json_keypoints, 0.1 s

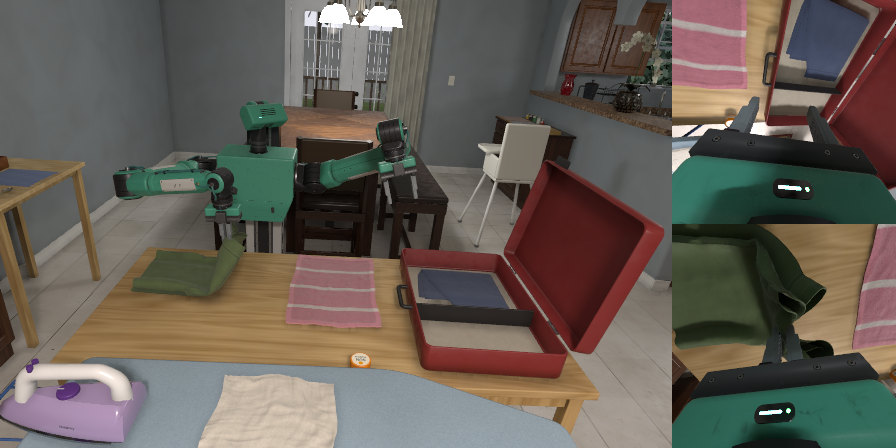R 568 -26 975, 1 7 -100, 0 100 7, 8. L 604 542 1172, 14 27 -95, -3 96 27, 71. Base. Camera 1878 300 1633, -91 3 -41, 0 100 6
{"right": {"points": [567.3, -33.7, 1094.5, 568.4, -39.6, 973.8, 568.4, -11.8, 975.7]}, "left": {"points": [587.8, 509.8, 1286.5, 603.2, 585.9, 1184.4, 605.6, 498.6, 1160.0]}, "base": [0.0, 0.0, 0.000]}

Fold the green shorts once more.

{"right": {"points": [567.6, -75.1, 1106.6, 568.6, -69.6, 986.1, 568.7, -45.7, 989.6]}, "left": {"points": [587.6, 509.9, 1286.4, 603.0, 586.1, 1184.3, 605.4, 498.8, 1159.8]}, "base": [0.1, 0.2, 0.000]}
